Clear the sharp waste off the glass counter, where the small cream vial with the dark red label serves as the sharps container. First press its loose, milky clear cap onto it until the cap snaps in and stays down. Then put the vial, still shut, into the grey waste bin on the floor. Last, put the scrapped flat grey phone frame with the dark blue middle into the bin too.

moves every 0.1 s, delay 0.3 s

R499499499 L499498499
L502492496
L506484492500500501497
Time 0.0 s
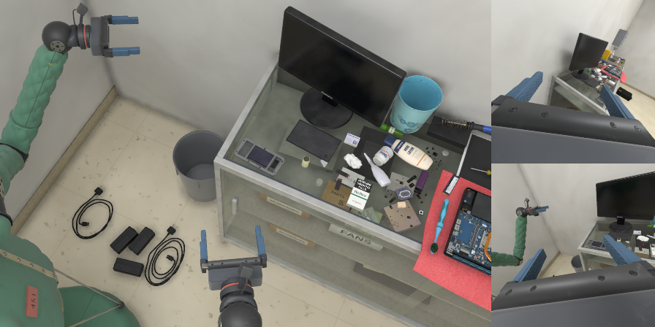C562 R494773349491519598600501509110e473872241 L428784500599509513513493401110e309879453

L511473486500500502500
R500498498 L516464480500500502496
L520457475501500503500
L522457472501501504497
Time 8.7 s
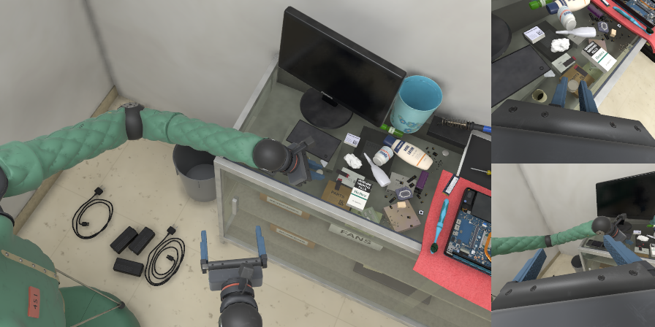C562 R494773349490519598600501510110e474872241 L558832420573567511514500401022e413841468

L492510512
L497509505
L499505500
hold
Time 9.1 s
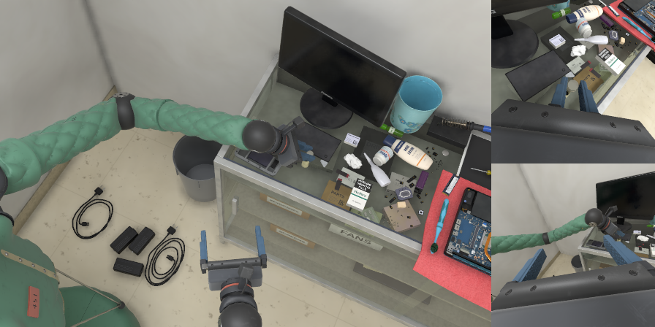C562 R494773349491519598600501509110e473872241 L551830430573567514518500402022e405840473

hold
hold
hold
hold
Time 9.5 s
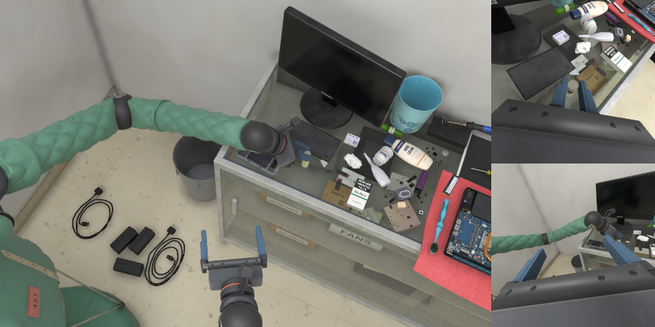C562 R494773350490519598600501510110e474872241 L551833431573567514519500402021e405841473

hold
L500499498
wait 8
L499502499500500500490
L499506500
L499507500
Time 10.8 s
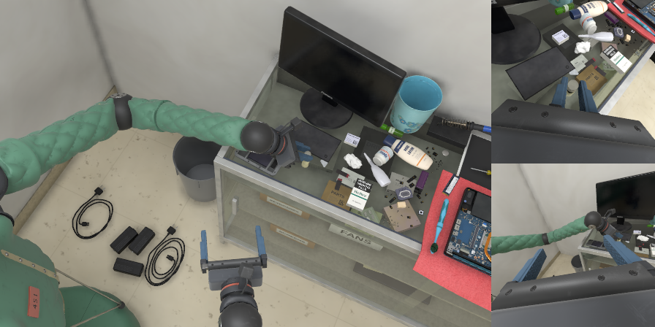C562 R494773349491519598600501509110e474872241 L551833431573567514519500402021e405841473

L499505500
L499503499
L500503499
L500503499
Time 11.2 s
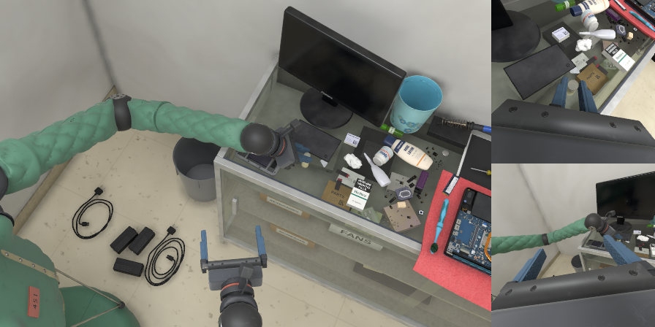C562 R494773349491519598600501509110e474872241 L551836431573567514519500402021e404842473

L499504499
hold
hold
hold
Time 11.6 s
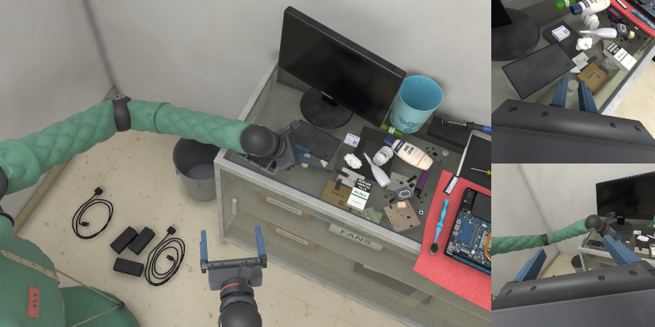C562 R494773349491519598600501509110e473872241 L551837431573567514519500402021e403843473

hold
L501491499
L499479502
L488471516
L475472532
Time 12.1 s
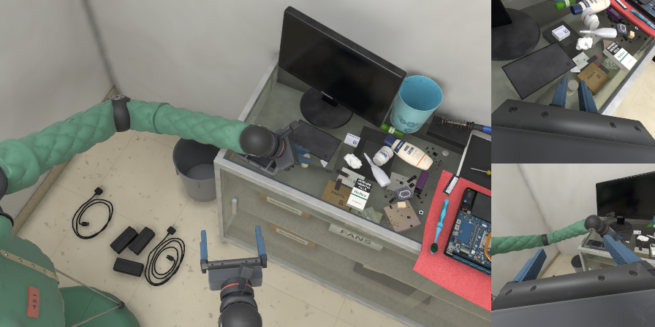C562 R494773349491519598600501510110e473872241 L551837431573567514519500402021e404843473

L468475542
L466478543499499501500
L465480542499498502500
L465483542499498503500
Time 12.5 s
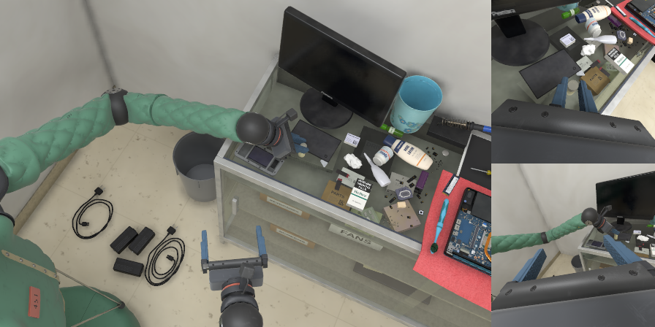C562 R494773349490519598600501510110e474872241 L544827440573567514519500402021e396837481

L463486543499498504500
L460489544498497505500
L459492543497495506500
L459497543497494507500
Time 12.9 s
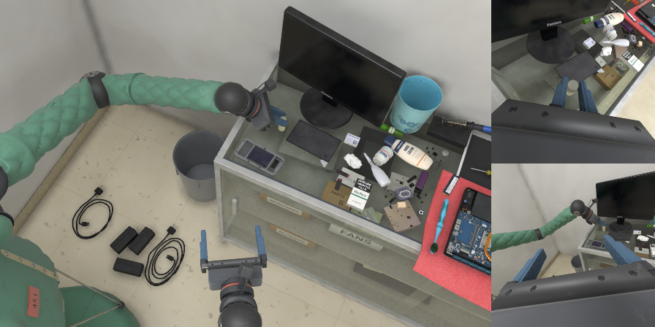C562 R494773350491519598600501509110e474872241 L529820458570570514521499402021e380830491

L458504542496494508500
L458510540496494509500
L459517538496493510500
L459523537495491512500
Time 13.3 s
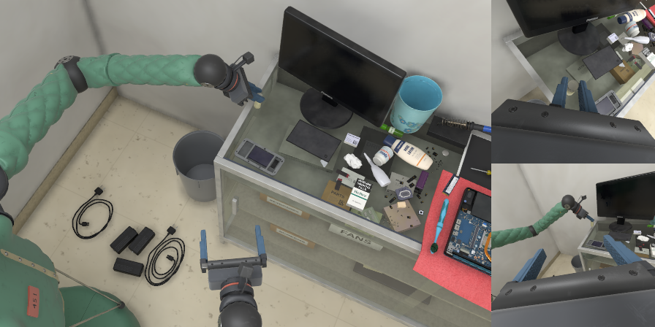C562 R494773350491519598600501510110e473872240 L511818476563576516528497404021e361823499

L461530533494491512500
L463536530495491512500
L465542526495492512500
L469545522495492511500
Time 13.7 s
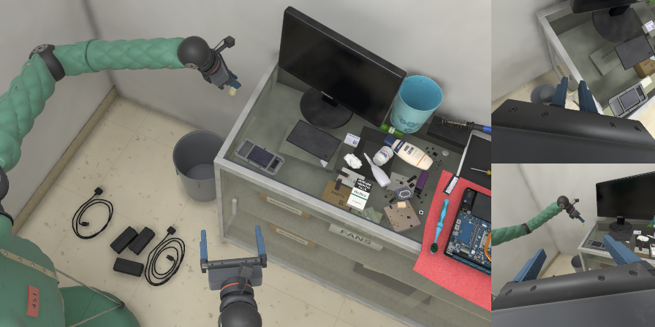C562 R494773350491519598600501509110e473872240 L493827492549586516539494408021e346817502

L472549518495492511500
L475550515496493510500
L478552511496493509500
L481553509497494508500
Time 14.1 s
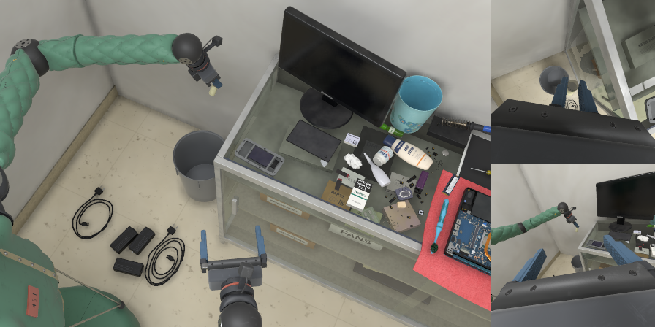C562 R494773350491519598600501509110e473872240 L480843502535593513550494413021e337815503

L483555506497495507500
L485554505497495506500
L486555503497495506500
L488555502498496506500
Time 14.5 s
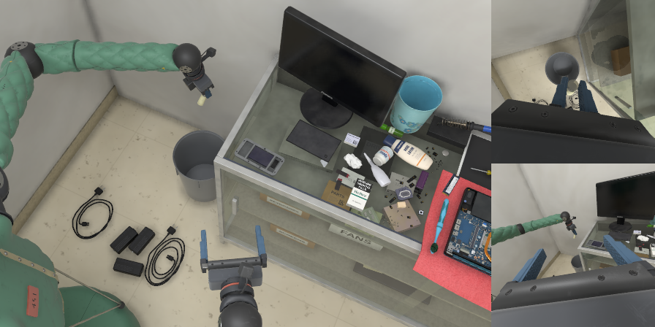C562 R494773350491519598600501509110e473872240 L470869508519598509560496420021e333819501

L490555501499497505500
L491557500499497504500
L493556499499497503500
L494555498499498503500
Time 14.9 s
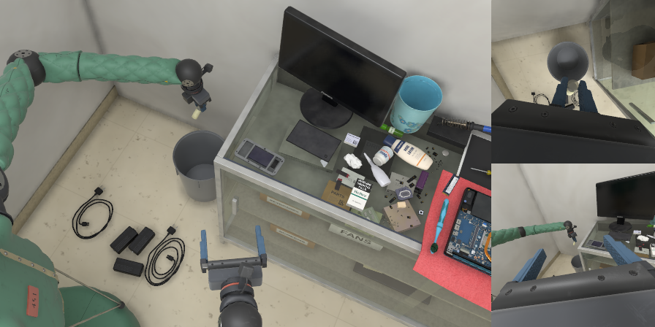C562 R494773350491519598600501509110e473872240 L465894509510599506565498424021e334827498

L494556496499498502500
L495557496499498502500
L496556496
L497555495500499501500
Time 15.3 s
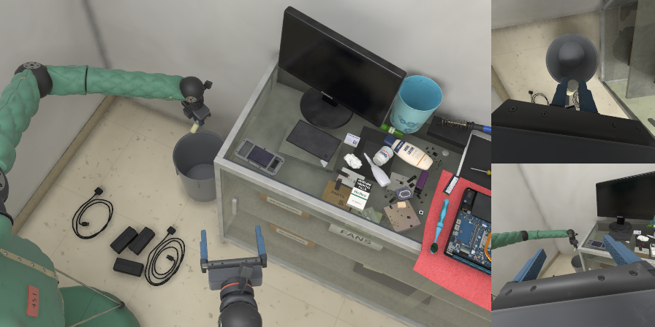C562 R494773350491519598600501509110e473872240 L462916509505600504568499426021e336834495

L497556495
L499556495
L500552497
L499553498
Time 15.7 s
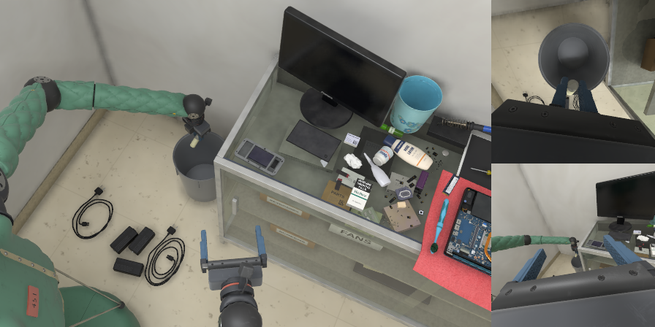C562 R494773350491519598600501509110e473872240 L461944507503600502569500428021e342848487

L499553499
L500552500
L500551500
L500552500
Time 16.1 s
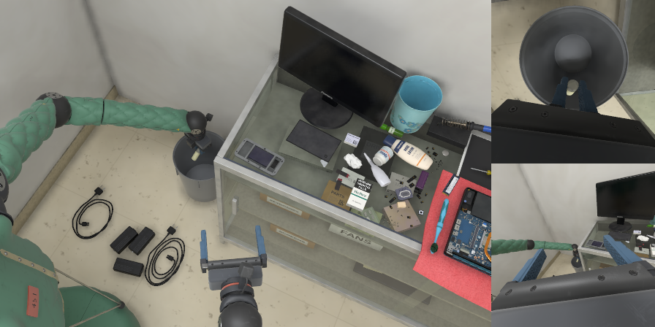C562 R494773350491519598600501509110e473872240 L460968506502600502569500428021e349859479

L500551499
L500546500
L500538500
L499527500
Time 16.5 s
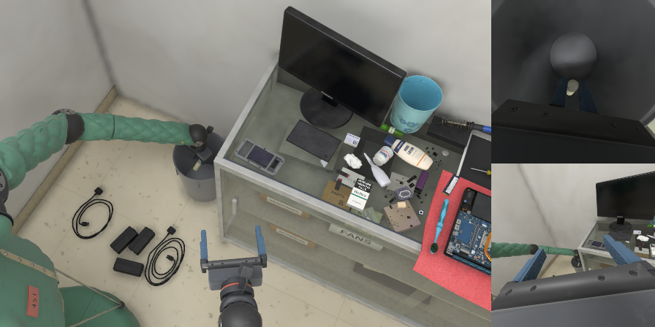C562 R494773350491519598600501509110e473872240 L460991506502600502569500428021e360869469

L500512500
L500502500
hold
hold
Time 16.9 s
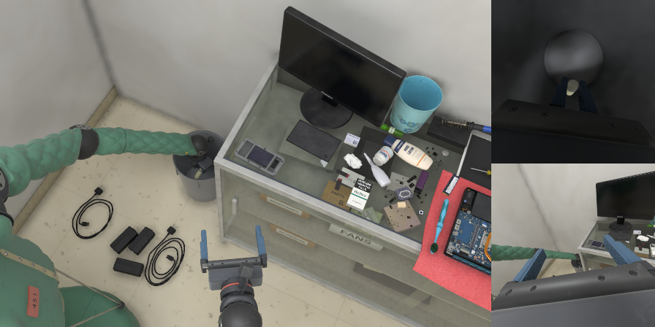C562 R494773350491519598600501509110e473872240 L460999506503600502569500428021e369873462

hold
hold
L500497500
L500497501
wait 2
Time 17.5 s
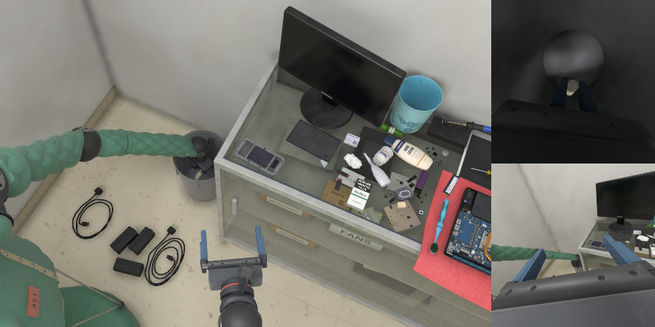C562 R494773349491519598600501509110e473872240 L460999506503600502569500428021e369874462

hold
R499501498 L500499499
R499507498e499510502 L500505500e506511495
R499514498e500518503 L499514500e505520495
R500522499e499524502 L498522499e506525495
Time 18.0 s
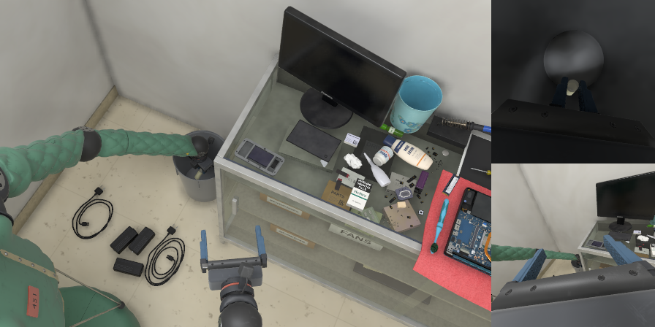C562 R494773350491519598600501510110e473872240 L460999506503600502569500428021e369874461

R500526499e495525499 L500525500e511525492
R499524499e496525499 L500522500e511524493
R499521499e498523500 L500519500e507523495
R499519499e500522501 L500517500e505522497
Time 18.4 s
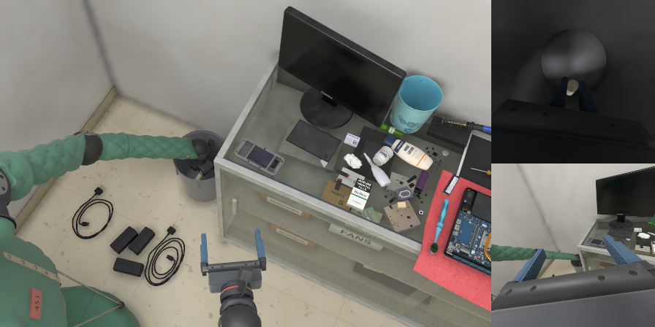C562 R494781349491519598600501509110e472881240 L460999506503600502569500428021e370882460

R499519499e500521501 L500518499e506522497
R499515499e503519503 L499514500e502521500
R499507498e504512503 L499506500e500514501
hold
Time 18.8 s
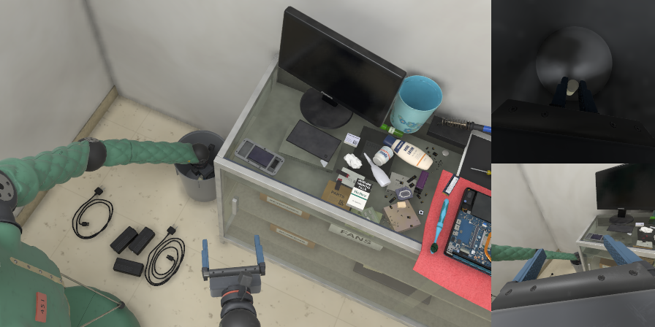C562 R494791350491519598600501509110e472890240 L461999506503600502569500428021e370892460

hold
hold
R500500499
hold
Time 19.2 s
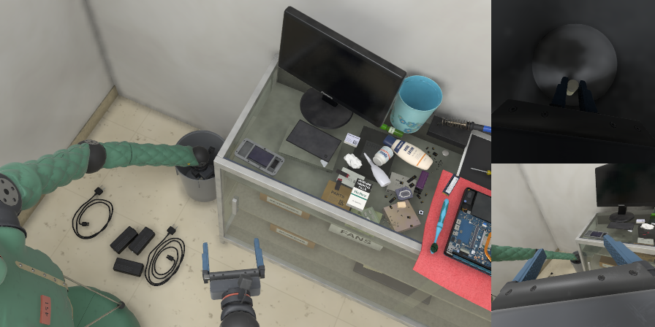C562 R494794349491519598600501509110e473893241 L460999506503600503569500428021e369895461

L500498500500500500514
hold
hold
hold
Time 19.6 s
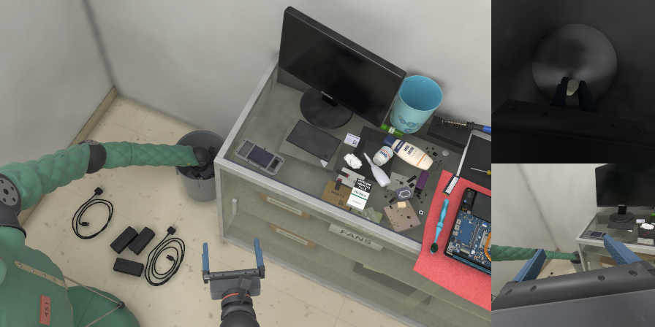C562 R494794349491519598600501509110e473893241 L460999506503600502569500428021e369895461

hold
hold
hold
L500496500
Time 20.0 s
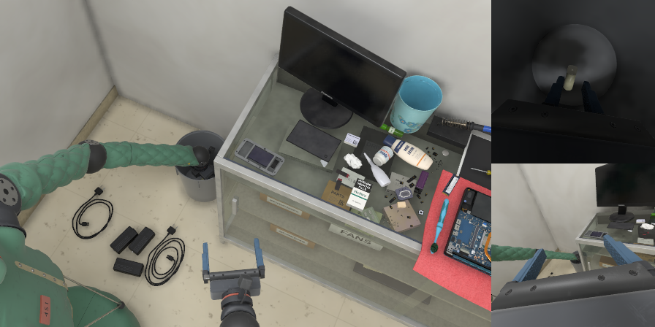C562 R494794349491519598600501509110e473893241 L460999506503600502569500428035e369895461

L500485500
L500472500500500500503
L499457500
L500447499
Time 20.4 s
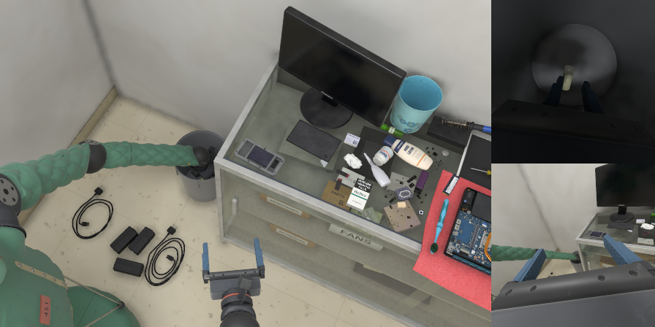C562 R494794349491519598600501509110e473893241 L460999506503600502569500428035e367894463

L499441500500500500500
L500438500
L500439500
L500437500499500500504
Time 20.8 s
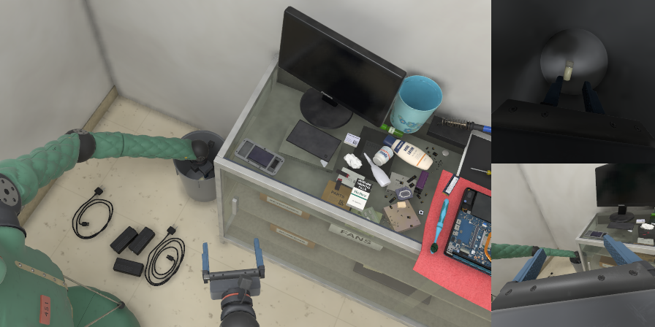C562 R494794349491519598600501509110e473893240 L460999506503600503569500428038e354885474

L499438500
L499437500e486478517
L500438499
L500439500500500500503
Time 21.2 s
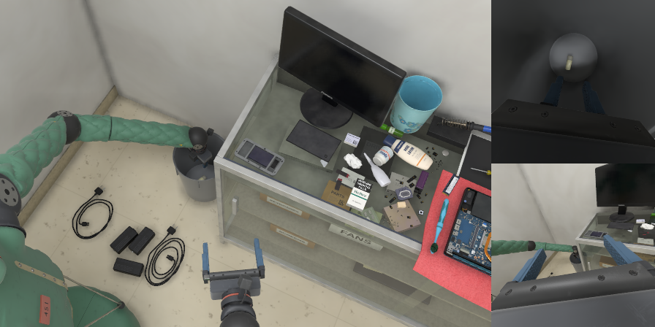C562 R494794349490519598600501510110e473893240 L460983506503600503569500428042e345874484

L501437504
L501438505
L501438507499501500500
L501437508499502499503
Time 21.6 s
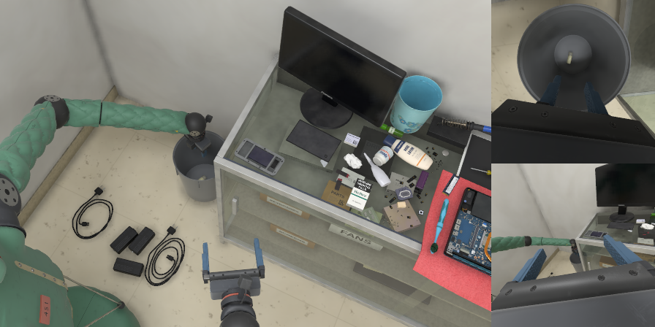C562 R494794349490519598600501510110e473893240 L460957506503600503569500428045e338863491

L502438508500502499500
L502438507500503498500
L503438506500504498500
L503439505500504497503
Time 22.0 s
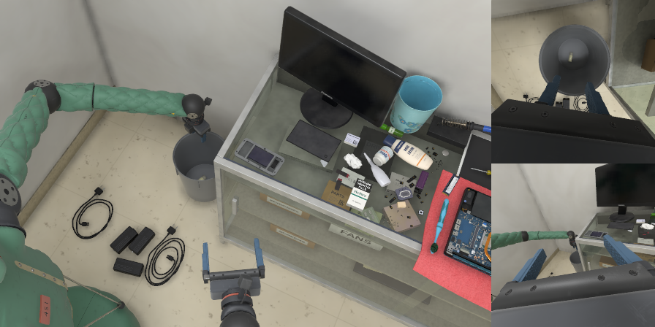C562 R494794349490519598600501510110e473893240 L461932509504600503568499427048e334851497

L503438504500505496500
L504438503500507496500
L504438501500508495500
L505437501500508494505
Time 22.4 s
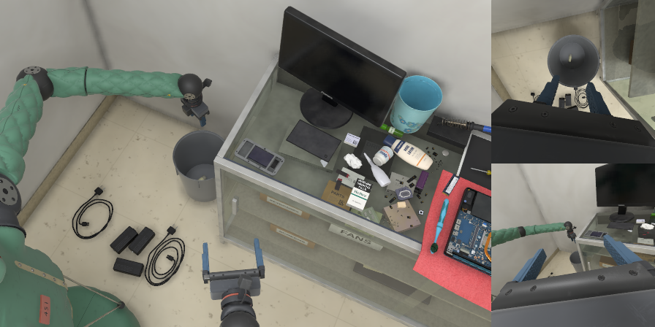C562 R494794349491519598600501510110e473893240 L462906512508600503564497423051e331839501

L505438498500510493500
L506437497501511492500
L507438494501513492500
L508439492500514491506
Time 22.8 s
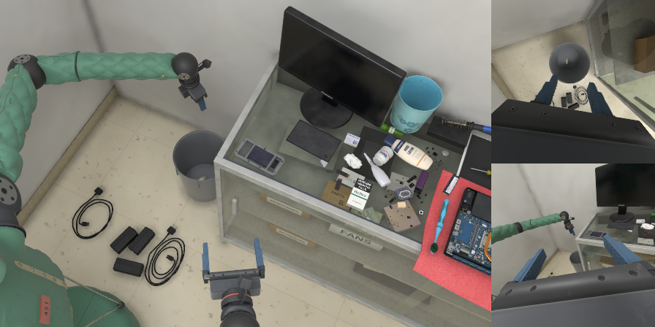C562 R494794349491519598600501509110e473893240 L464881513516599502554493416056e328829504

L509440488500516489500
L510441485501517488503
L511446481501518488500
L512452478500518488503
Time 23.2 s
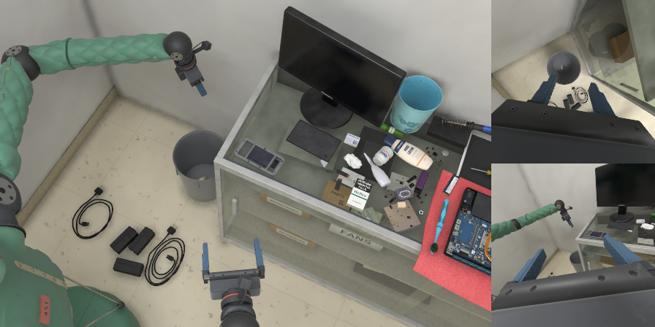C562 R494794349491519598600501509110e473893240 L467855510529596499535488407062e327822506

L514456475500518487500e511509499
L514463472501518487504
L514468468501518487500
L516473465500518487505
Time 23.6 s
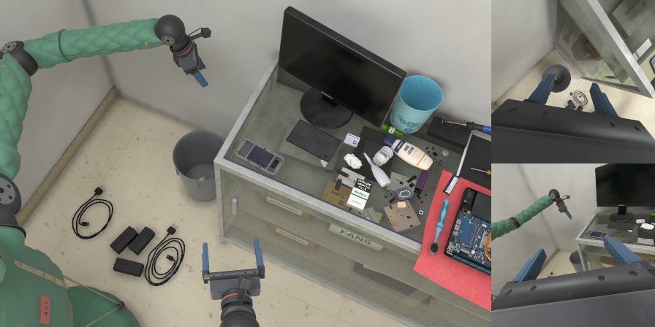C562 R494794349491519598600501509110e473893240 L473833502544589491507486401068e328821506

L518481459500518487500
L521487454501518487505
L523496450501516489500
L526503446500515490504
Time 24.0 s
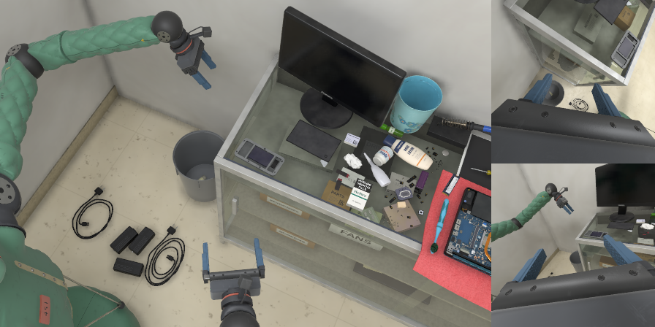C562 R494794349491519598600501509110e473893240 L480821489556580479478490403077e334826505

L527511446500512491500
L527518448500509493505
L527524451500506496500
L527526456500504497503
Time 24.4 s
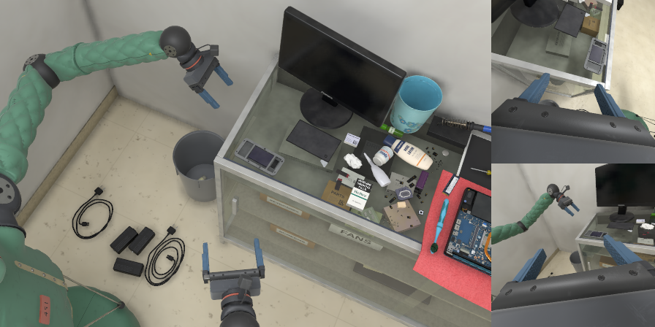C562 R494794349491519598600501509110e473893240 L491821468562571466455496411086e347838502

L526526461
L524524466500501499500
L518518477
L512512485
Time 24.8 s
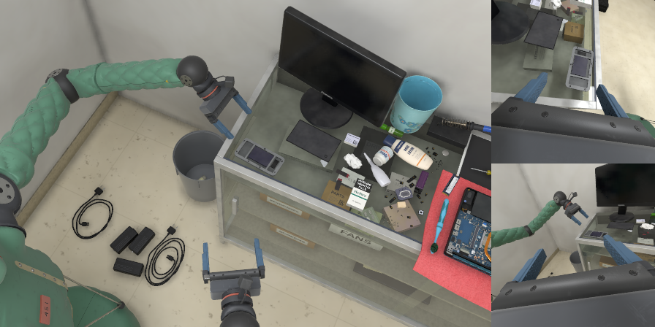C562 R494794349491519598600501509110e473893240 L504832449563567461448500415094e360849496

L505505492
L501500497
hold
hold
